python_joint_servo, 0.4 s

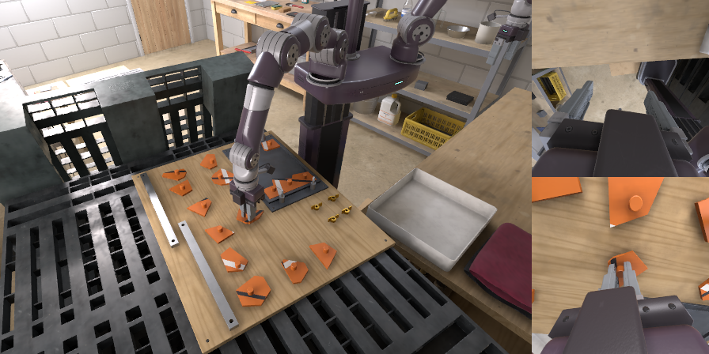R joints 61 61 18 73 1 27 3, 286 -595 944, 1 -1 -100, -91 -42 -1, 15. L joints 64 22 0 116 0 43 -64, 219 507 1206, 0 0 -100, 0 -100 0, 94. Torso joints 897. Base. Camera 918 -840 1672, -68 33 -65, 45 89 -1
right.servo_j([1.068, 1.071, 0.310, 1.277, 0.014, 0.468, 0.054])
right.gripper.move(0.015)
left.servo_j([1.119, 0.377, -0.007, 2.025, 0.000, 0.746, -1.118])
left.gripper.move(0.094)
torso.move(0.897)
base.move(0.000, 0.000, 0.000)

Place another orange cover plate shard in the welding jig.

right.servo_j([1.098, 0.955, 0.378, 1.415, 0.025, 0.384, -0.393])
right.gripper.move(0.000)
